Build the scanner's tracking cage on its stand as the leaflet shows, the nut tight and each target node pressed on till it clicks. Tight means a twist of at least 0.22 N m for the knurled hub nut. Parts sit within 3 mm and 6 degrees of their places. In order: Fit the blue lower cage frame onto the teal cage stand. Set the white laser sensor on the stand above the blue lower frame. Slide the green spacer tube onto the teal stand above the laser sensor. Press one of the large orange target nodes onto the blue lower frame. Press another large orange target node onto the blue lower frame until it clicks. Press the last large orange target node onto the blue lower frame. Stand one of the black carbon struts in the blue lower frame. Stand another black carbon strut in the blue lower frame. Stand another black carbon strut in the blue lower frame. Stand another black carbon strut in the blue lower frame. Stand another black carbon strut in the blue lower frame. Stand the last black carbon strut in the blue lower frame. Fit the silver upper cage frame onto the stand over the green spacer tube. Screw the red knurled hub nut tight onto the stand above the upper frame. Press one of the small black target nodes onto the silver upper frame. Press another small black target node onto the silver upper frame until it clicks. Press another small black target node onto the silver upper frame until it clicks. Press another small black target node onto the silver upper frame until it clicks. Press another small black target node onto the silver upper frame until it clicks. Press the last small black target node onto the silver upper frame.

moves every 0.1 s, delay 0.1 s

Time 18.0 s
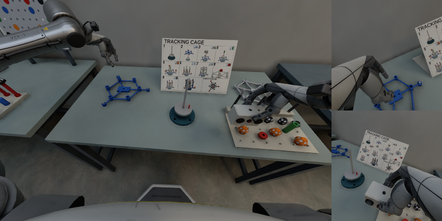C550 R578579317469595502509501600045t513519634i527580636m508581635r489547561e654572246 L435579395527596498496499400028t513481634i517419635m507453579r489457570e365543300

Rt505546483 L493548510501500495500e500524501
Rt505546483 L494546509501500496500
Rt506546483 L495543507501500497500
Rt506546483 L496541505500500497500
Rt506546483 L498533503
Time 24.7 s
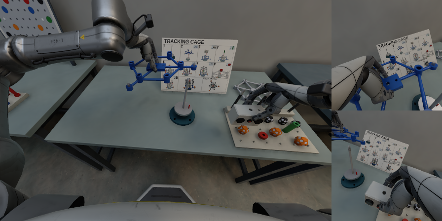C550 R578579317469595502509501600045t513519634i526580636m508581635r489547561e654572246 L496562365536593498494500400022t514476634i517423635m507452568r489453560e392536323

L543480474500502500500t504457483
L542484475t503457483e539484517
L540490476t503457483e539486515
L533499479t503457483e534493512
L525507483t503457483
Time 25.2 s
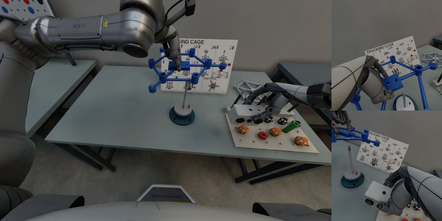C550 R577579317469595502509501600045t513519634i526580636m508581635r489547561e653572246 L518556352536593497492500400022t514476634i517423635m507452568r489453560e411529332

L514511489500501499500t503457483
L505512494t503457483
L500507498t503457483
L499502498t503457483
L499499498t503457483
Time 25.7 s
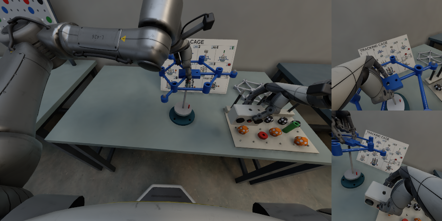C550 R577579317469595502509501600045t513519634i526580636m508581635r489547561e654572246 L524561349536593497492500400022t514476634i517423635m507452568r489453560e415532334

Lt503457483
Lt503457483
Lt503457483
Lt503457483
Lt503457483
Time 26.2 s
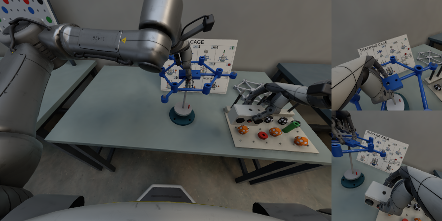C550 R577579317469595502509501600045t513519634i526580636m508581635r489547561e653572246 L524561348536593497492500400022t514476634i517423635m507452568r489453560e415532334

L498498499t503457483
Lt503457483
Lt503457483
L498497498t503457483
Lt503457483
Lt503457483
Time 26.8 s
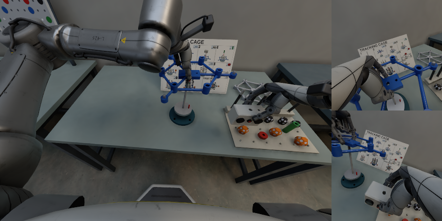C550 R577579317469595502509501600045t513519634i526580636m508581635r489547561e653572246 L523561348536593497492500400022t514476634i517423635m507452568r489453560e415532334

L498500498500499501500t503457483
L498503498500498503500t503457483
L498506498500498504500t503457483
L499507498t503457483
L499509498t503457483
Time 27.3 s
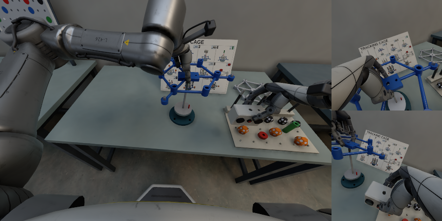C550 R577579317469595502509501600045t513519634i526580636m508581635r489547561e653572246 L523564348533595497494499400022t514476634i517423635m507452568r489453560e417532334

L498511498t503457483
L498518499t503457483
L498526499t503457483
L499532499t503457483
L499535499t503457483e498525502
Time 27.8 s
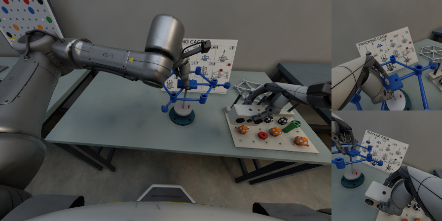C550 R577579317469595502509501600045t513519634i526580636m508581635r489547561e653572246 L523576348533595497494499400022t514476634i517423635m507452568r489453560e417541335

L498535498t503457483e499526501
L498535498t503457483e499526500
L498532498t503457483e499525499
L499528499t503457483e500521499
L499520499t503457483
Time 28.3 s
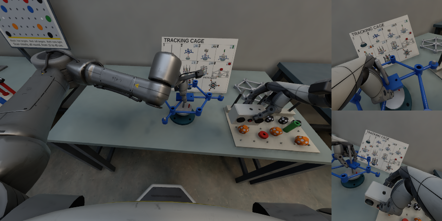C550 R577579317469595502509501600045t513519634i526580636m508581635r489547561e653572246 L523594348533594497494499400022t514476634i517423635m507452568r489453560e416554335

L498516498t503457483
L498507499t503457483
L498503499t503457483
Lt503457483
Lt503457483
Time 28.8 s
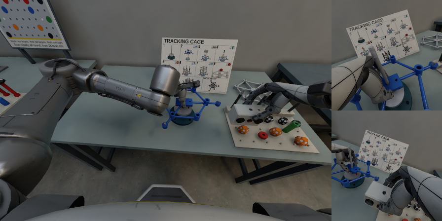C550 R577579317469595502509501600045t513519634i526580636m508581635r489547561e653572246 L523599348533594497494499400022t514476634i517423635m507452568r489453560e416557335

Lt503457483
Lt503457483
L499498499t503457483
Rt509547483i496475493 L499501499t503457483
L499505499t503457483
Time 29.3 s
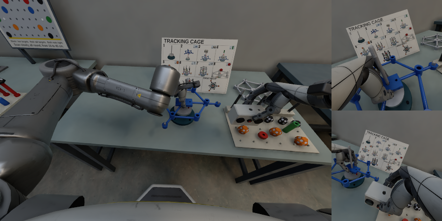C550 R577579317469595502509501600045t513519634i526580636m508581635r489547561e653572246 L523600348533595497494499400022t514476634i517423635m507452568r489453560e416558335

L499509499t503457483
L499511499t503457483
L499511498t503457483
L499510498t503457483
L499507499t503457483
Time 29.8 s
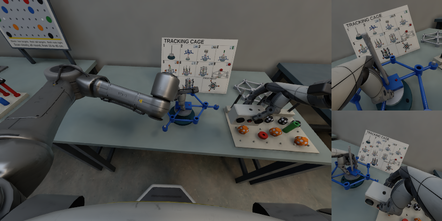C550 R577579317469595502509501600045t513519634i525580636m507581635r489547561e654572246 L523606348533595497494499400022t514476634i517423635m507452568r489453560e416563334

L499503499t503457483
L499500499t503457483
Lt503457483
Lt503457483
Lt503457483
Lt503459484i506542481
L499500499t500479495i502522494
Lt500501500i500500501
Li500499500
Rt508547483i498475493
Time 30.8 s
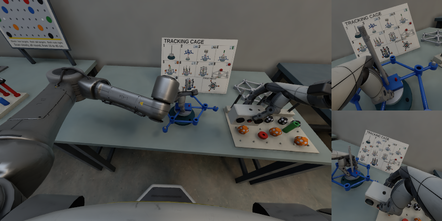C550 R577579317469595502509501600045t513519634i525580636m507581635r489547561e654572246 L523608348533594497494499400025t514478634i517422636m507452568r489453560e416564334

Rt508546483 Lt500500499i500500499
Rt508546483 Lt500501500i500499500
Rt508547483 Lt499505500i500496500m500500501r500501501
Rt508547483 Lt499509500i500491500m500501506r500502505
Rt508547483 L499499499t499510500i500491500m500502508r500503507
Rt508546483 Li500496500m500501508r500503507
